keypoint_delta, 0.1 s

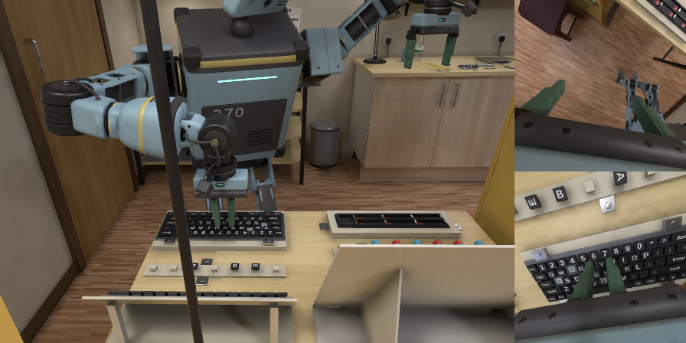R -84 455 648, 0 100 0, -100 0 4, 21. L 457 175 969, 0 100 0, -96 0 -27, 110. Base. Camera 1357, -1 46 89, 100 2 0

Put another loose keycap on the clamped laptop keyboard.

R473499449505500500494500500 L500500500
